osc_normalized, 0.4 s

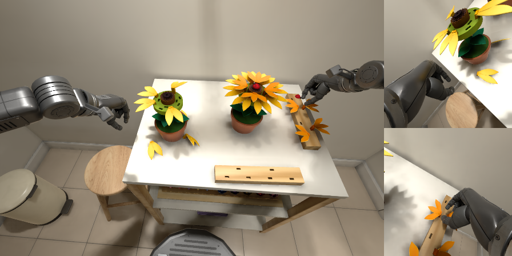R 621 -375 890, 0 21 -98, 100 5 1, 9, tips 15 30 124, 15 63 125, 6 44 74, -9 40 66, -21 39 59. L 446 265 903, 0 0 -100, -94 33 0, 7, tips 15 -31 124, 15 -62 125, 7 -44 74, -10 -40 66, -22 -39 59. Base. Head 5 49. Camera 97 6 1358, 61 5 -79, 8 -100 0

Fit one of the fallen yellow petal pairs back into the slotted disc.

[-0.083, -0.006, 0.238, -0.100, 0.010, 0.080, 0.82, 0.000, 0.000, 0.000, 0.000, 0.000, 0.000, 0.000, 0.000, 0.000, 0.000, 0.000, 0.000, 0.000, 0.000, 0.000, -0.002, 0.000, 0.001, 0.000, 0.000, 0.000, 0.86, 0.000, 0.000, 0.000, 0.000, 0.000, 0.000, 0.000, 0.000, 0.000, 0.000, 0.000, 0.000, 0.000, 0.000, 0.000, 0.000, 0.000, 0.000, 0.000, 0.000]
